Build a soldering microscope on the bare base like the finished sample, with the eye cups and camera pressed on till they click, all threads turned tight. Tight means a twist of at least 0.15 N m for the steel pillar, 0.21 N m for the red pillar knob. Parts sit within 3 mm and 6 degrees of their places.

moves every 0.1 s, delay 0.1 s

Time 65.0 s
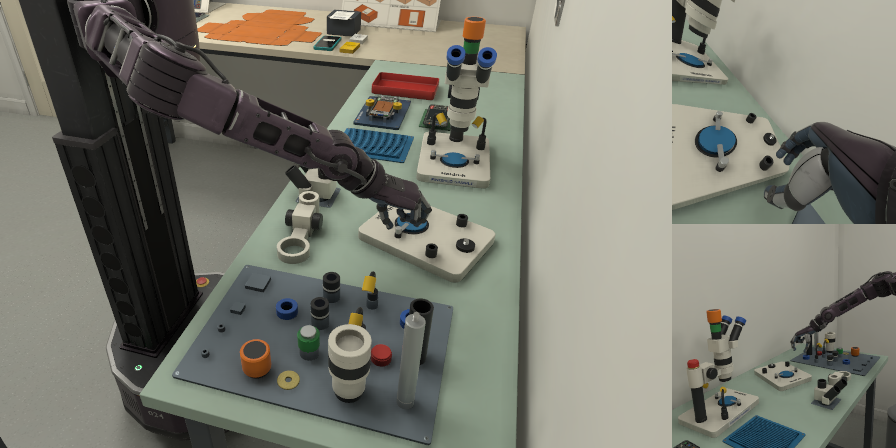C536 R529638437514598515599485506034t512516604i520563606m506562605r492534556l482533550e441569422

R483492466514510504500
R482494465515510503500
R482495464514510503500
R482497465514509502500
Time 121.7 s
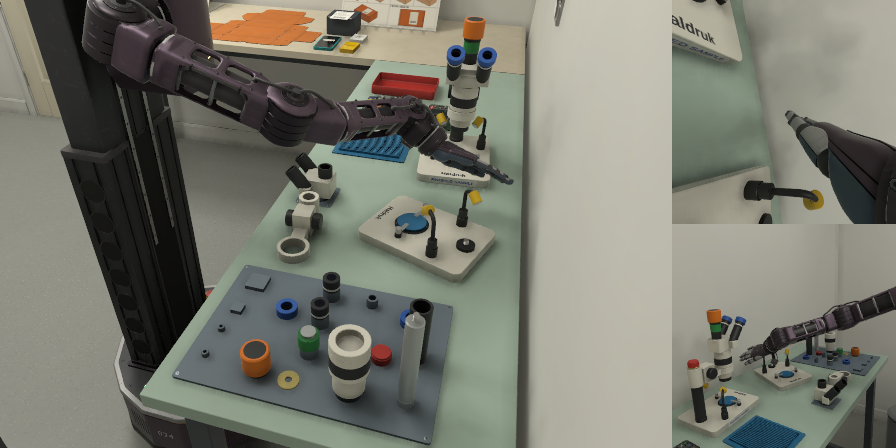C536 R566647472515581444599489510025t547587562i522621581m504629586r486619585l466603572e479597461

R495502506482497504500
R495502505484497504500
R496501503488498504500
R497500503492499503500
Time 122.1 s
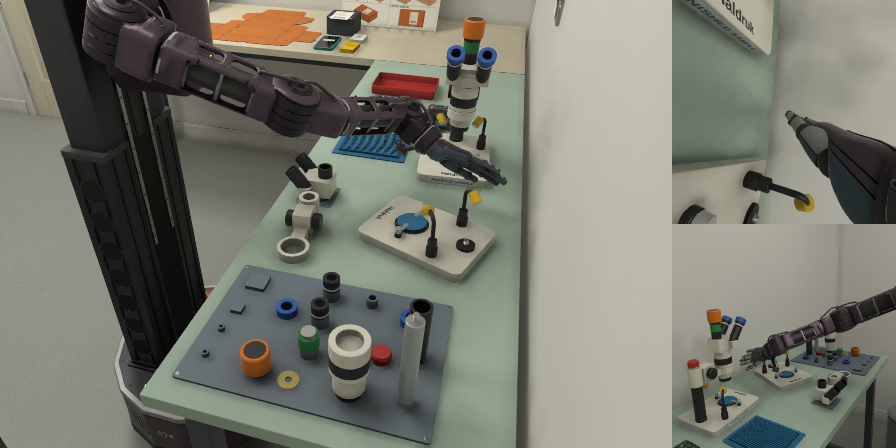C536 R564647474513565425599498516025t547587562i522621581m504629586r486619585l466603572e480597469

R498499502496500501500
hold
hold
hold
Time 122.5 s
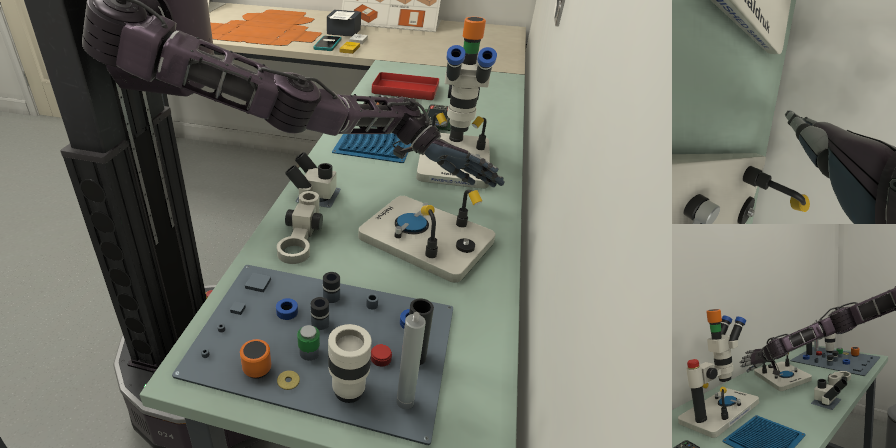C536 R563647474512560421599502516025t547587562i522621581m504629586r486619585l466603572e480597472

Rt502498501i500498502r500501499
Rt515484510i499492509m500495505r500496504l500499501
Rt518460525i498481517m501483513r501460517l502482513
Rt500436537i498474519m501469517r504425502l510447512
Rt464423534i499480513m501469514r506425470l515434487
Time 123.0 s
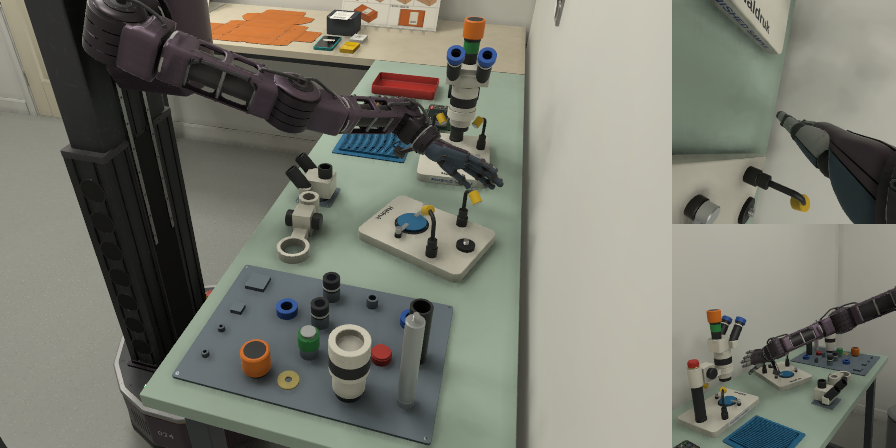C536 R563647474512560421599502516032t560573572i522613590m504623592r486609594l467599576e480597472

Rt451438518i499485507m501478506r505455456l512451466
Rt464462504l509481470
Rt484482497m500496500r500498490l504498485
Rt492493498r500500495l502500494
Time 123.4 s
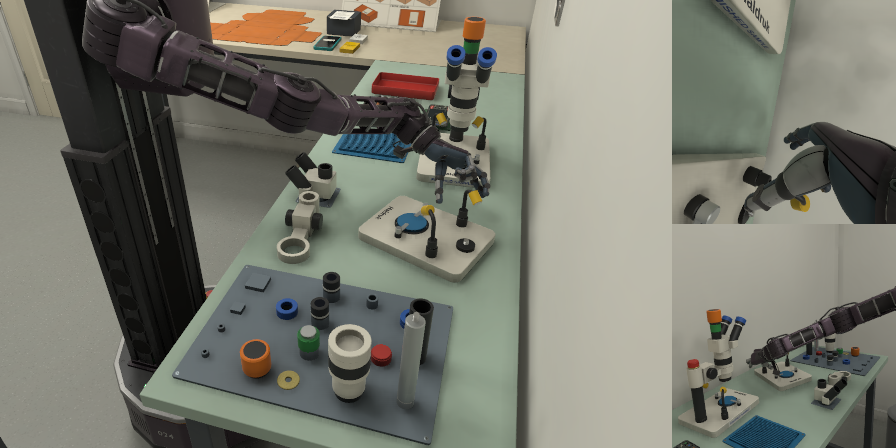C536 R563647474512560421599502516080t521496605i520590604m505591605r492534560l481533556e480597472

Rt494500500i500499501m500497501l501500497
R500499500502500500500t496512501i500483501m500487500
R500498498506501500500i500484501
R501495494511502500500t500513500m500488500e502493483
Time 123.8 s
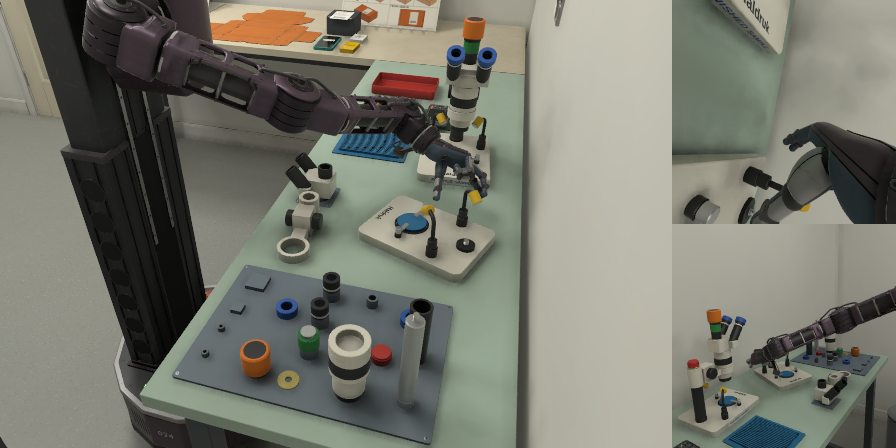C536 R563647474512561422599502516080t513493604i520585605m505586605r492534556l482533550e480597472

R501493491515503501500t500510500i500496500
R501492490517504501500t500505500i500496500m500495500
R502492491518504501500t500504500i500497500m500495500
R502492491519504500500t500505500m500498500l500500499
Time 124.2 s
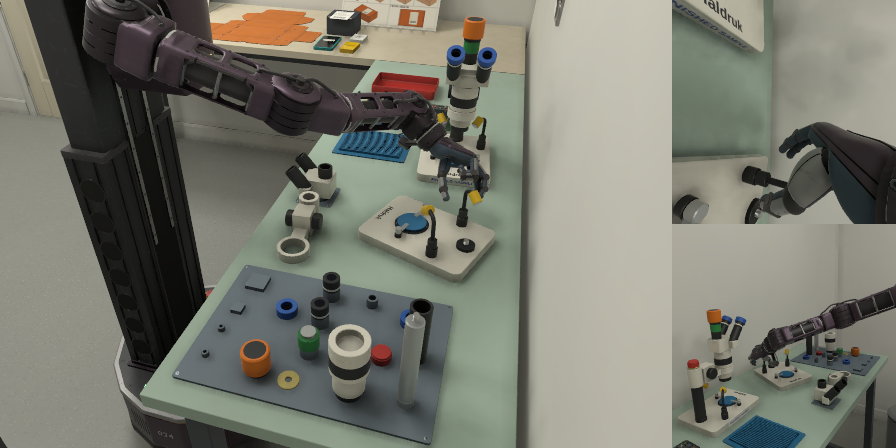C536 R564645471508575435599500512053t513507605i520571605m505574605r492534556l482532550e481594464

R502492491518504500500t500515499i500494500m500495500r500500498l500500498
R502492490518503500500t500505500i500497500m500497500r500500499l500500499
R501493490518503501500t500496500i500501500m500499500r500500501l500500501
R501493490518504501500r500500501l500500501
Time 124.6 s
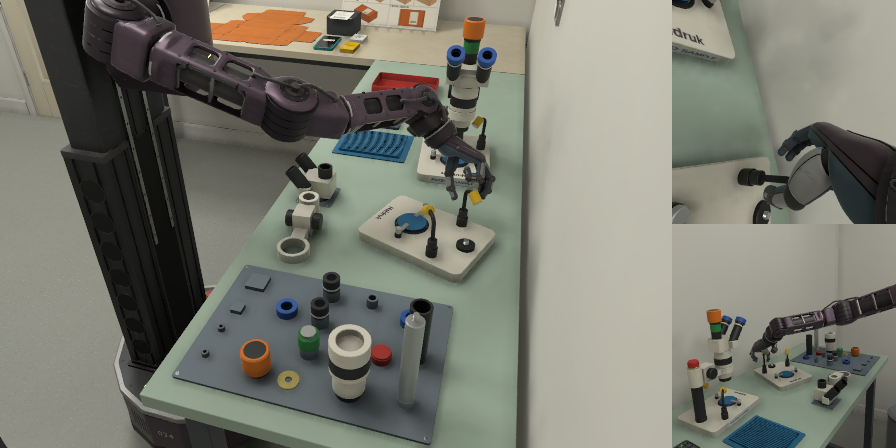C536 R565643468504590457600498507038t513517604i520566605m505569605r492534554l482532549e480593455

R502493490518504501500
R502493491518504500500t500498500
R502493491518504500500
R500495490515503500500
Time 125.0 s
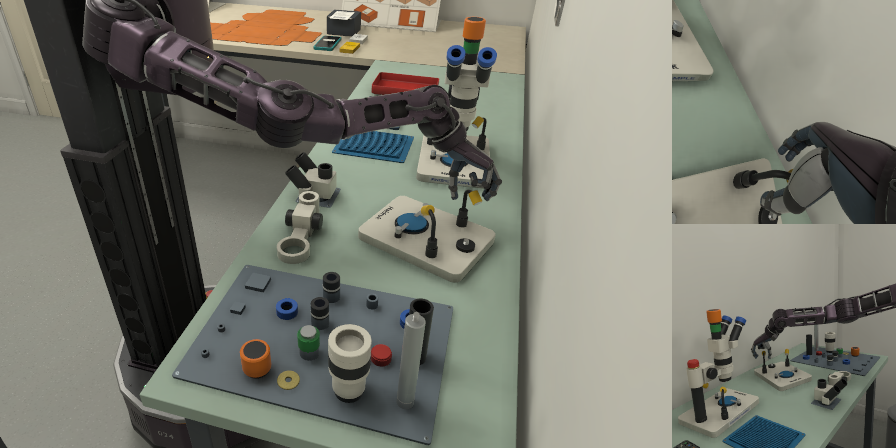C536 R566640464501599483600499501048t513509605i520570605m505569605r492534556l482532550e478592449

R497496491510502500500
R494498492505501500500
R493499492502500500500
R492500492e494500486
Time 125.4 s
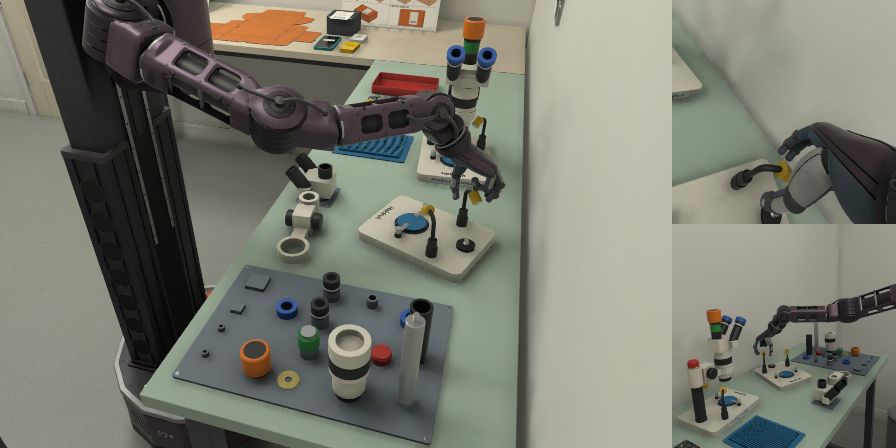C536 R565638460501600499600499497048t513509605i520570605m505569605r492534556l482532550e476593444

R491500493
R490499494
R490500495
R489499496
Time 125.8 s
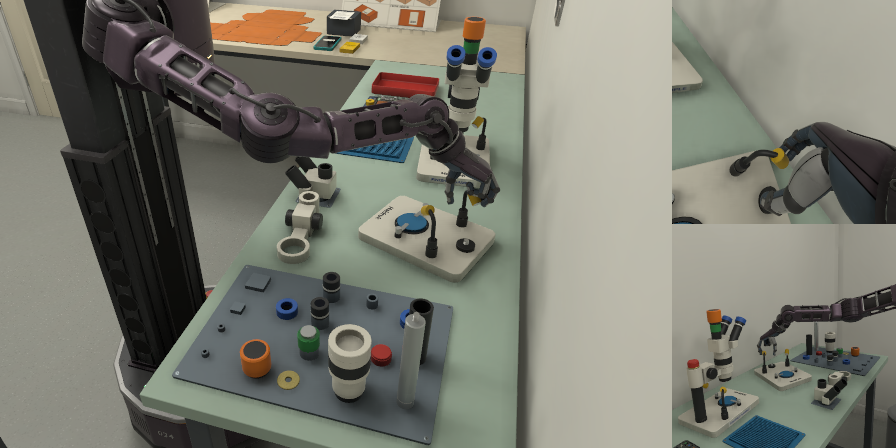C536 R562639457501600500600499497049t513509605i520571605m505570605r492534556l482532550e474593438

R488499497i500497500
R487499499
R487499501i500495500
R488499503
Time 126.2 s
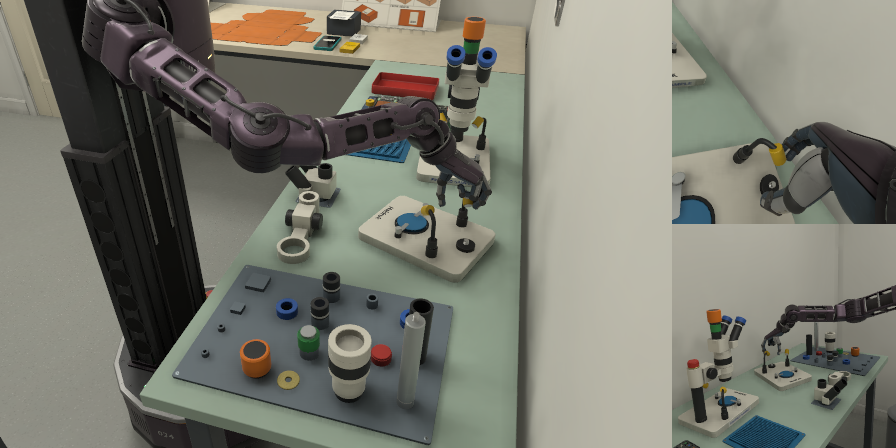C536 R557639455501600500600499497049t513509605i520572605m505570605r492534556l482532550e470595433

R488500505i499494500
R488500506
R489499507
R490499508i500495500
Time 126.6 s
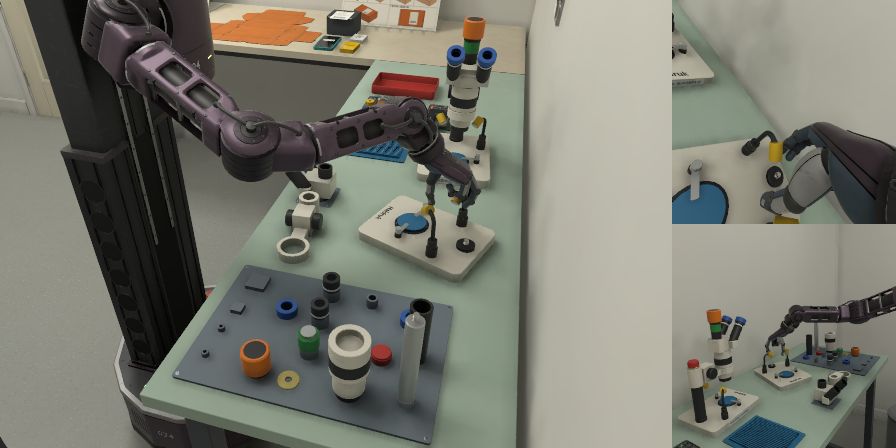C536 R553639456501600500600499497048t513509605i520570605m505570605r492534556l482532550e467597430

R491499509
R492499510
R493499510i501497500
R495500509
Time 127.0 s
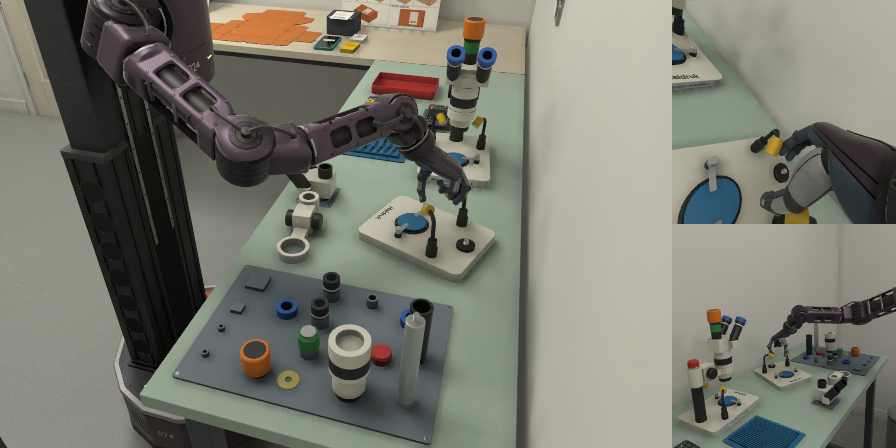C536 R549639459501600500600499497047t513509605i519568605m505570605r492534556l482532550e465598429

R497500507i501499500
Ri501500500
R499499503
Ri501501500
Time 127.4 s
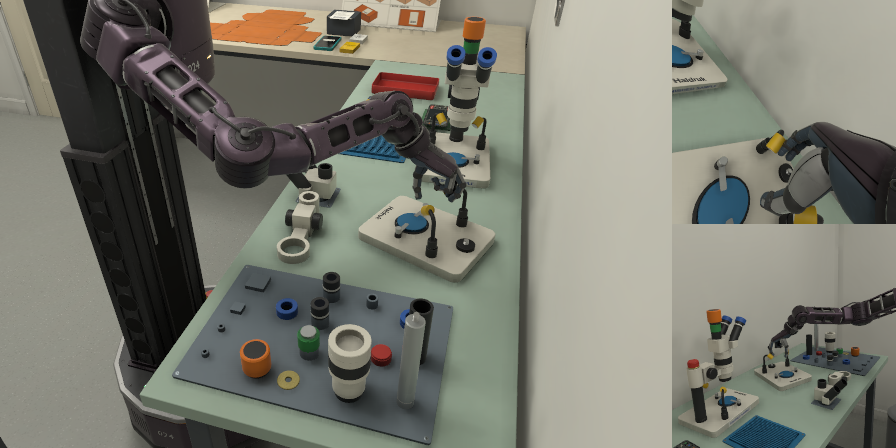C536 R548639461501600500600499497047t513509605i520567605m505570605r492534556l482532550e465599429

Ri501501500
Ri501501500
Ri501502500
hold
